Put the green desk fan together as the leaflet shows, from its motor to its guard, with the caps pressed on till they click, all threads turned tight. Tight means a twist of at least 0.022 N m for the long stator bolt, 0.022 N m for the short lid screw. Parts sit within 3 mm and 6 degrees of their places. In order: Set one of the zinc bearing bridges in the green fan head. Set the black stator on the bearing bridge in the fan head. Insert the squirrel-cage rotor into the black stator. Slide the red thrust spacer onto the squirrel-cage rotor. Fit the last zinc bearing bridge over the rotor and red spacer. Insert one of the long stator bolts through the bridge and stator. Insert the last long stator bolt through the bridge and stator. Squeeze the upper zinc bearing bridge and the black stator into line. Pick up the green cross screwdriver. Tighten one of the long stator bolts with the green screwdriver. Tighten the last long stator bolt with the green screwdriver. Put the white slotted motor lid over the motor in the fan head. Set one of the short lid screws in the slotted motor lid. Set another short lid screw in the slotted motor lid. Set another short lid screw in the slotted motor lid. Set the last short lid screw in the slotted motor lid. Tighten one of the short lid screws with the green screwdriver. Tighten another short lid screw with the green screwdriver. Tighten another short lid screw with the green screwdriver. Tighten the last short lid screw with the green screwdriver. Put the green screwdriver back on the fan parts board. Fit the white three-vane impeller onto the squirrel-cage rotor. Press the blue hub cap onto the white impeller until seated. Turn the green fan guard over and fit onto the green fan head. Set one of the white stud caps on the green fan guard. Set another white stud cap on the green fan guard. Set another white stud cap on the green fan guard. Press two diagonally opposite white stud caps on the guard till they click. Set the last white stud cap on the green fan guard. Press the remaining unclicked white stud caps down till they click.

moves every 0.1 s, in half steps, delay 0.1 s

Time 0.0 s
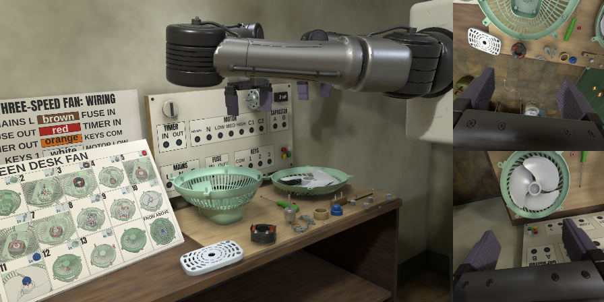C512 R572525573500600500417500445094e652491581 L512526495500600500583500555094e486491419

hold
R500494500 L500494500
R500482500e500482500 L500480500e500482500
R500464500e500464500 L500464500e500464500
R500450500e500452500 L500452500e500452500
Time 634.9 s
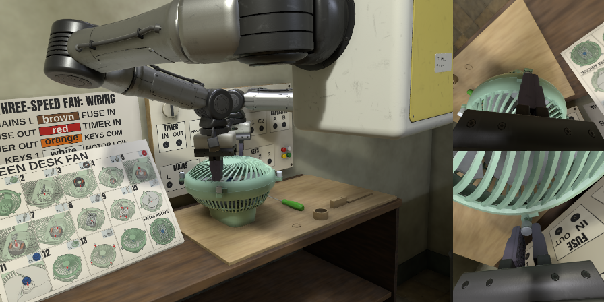C512 R504567553500600500401500514014e582523531 L489563477500600500402500519000e433488425

hold
hold
R500508500
R500514500
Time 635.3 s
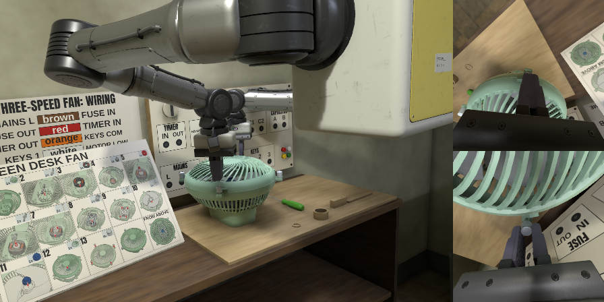C512 R504567553500600500401500516014e582523531 L489563477500600500402500519000e433488425

hold
hold
R500500500
hold
hold
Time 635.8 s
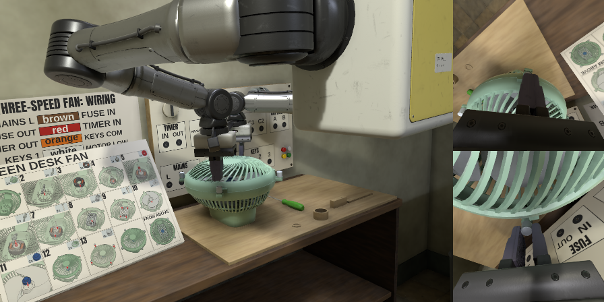C512 R504569553500600500401500516014e582524531 L489563477500600500402500519000e433488425

R500506500
R500510500
R500508500
R500502500500500500510
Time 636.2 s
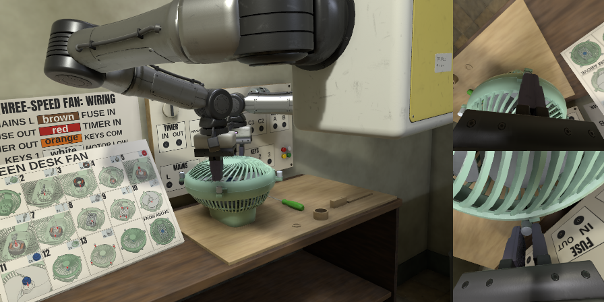C512 R504571553500600500401500516014e582524530 L489563477500600500402500519000e433488425

R500500500500500500507
hold
hold
hold
hold
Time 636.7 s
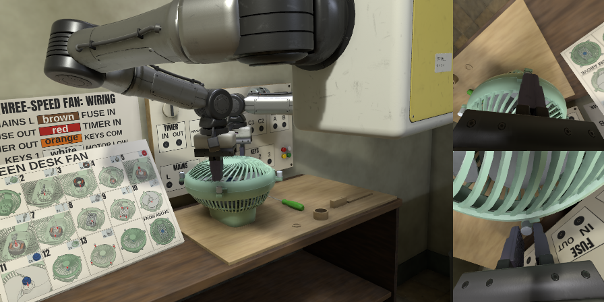C512 R504571553500600500401500516021e582524530 L489563477500600500402500519000e433488425

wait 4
R500498500
R500488500
R500476500500500500494
R500466500
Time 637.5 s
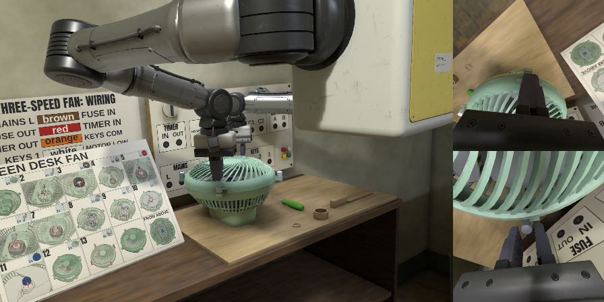C512 R504568553500600500401500516021e582523531 L489563477500600500402500519000e433488425

R500464500
R500474500
R500488500500500500494
hold
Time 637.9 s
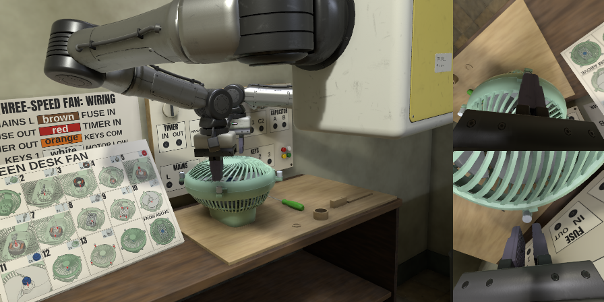C512 R504563553500600500401500516011e583521532 L489563477500600500402500519000e433488425

R500500500500500500497
hold
R500500500500500500497
hold
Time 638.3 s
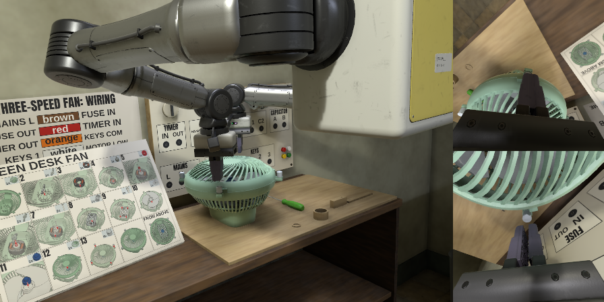C512 R504563553500600500401500516000e583521532 L489563477500600500402500519000e433488425

hold
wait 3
R500512500 L499512502
R501524498 L499522504
R501528498 L500526503
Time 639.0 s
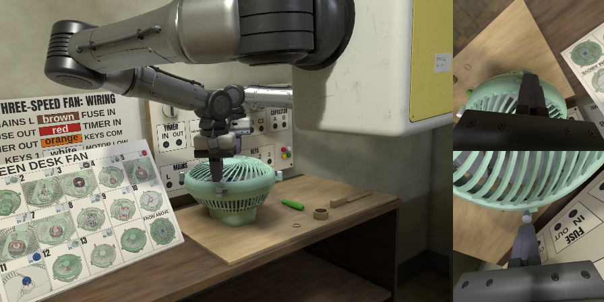C512 R504565553500600500401500516000e583522531 L489565477500600500402500519000e433489425

R501522498 L500522500
R500518500 L500518500
R500514500 L500514500
R500512500 L500514500
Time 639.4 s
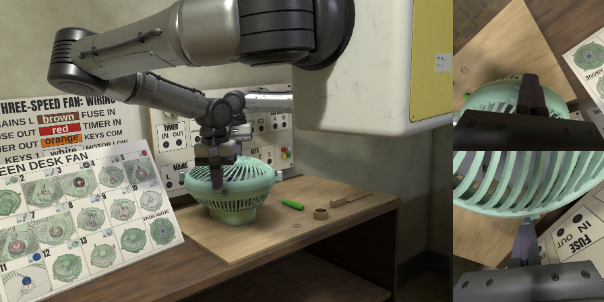C512 R504569553500600500401500516000e583524530 L489569477500600500402500519000e434491426

R500516500 L500518500
R500524500 L501524498
R501530498 L501530498
R501532498
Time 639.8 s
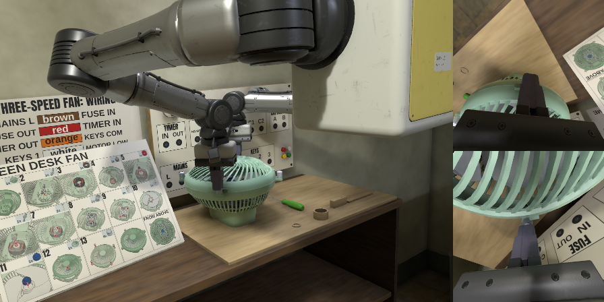C512 R504569553500600499401500515000e582524530 L489569477500600501402500519000e434492425

R501528498
R502520497503502500500 L500520500
R502510497e503498502 L500510500
R502494497 L500496500
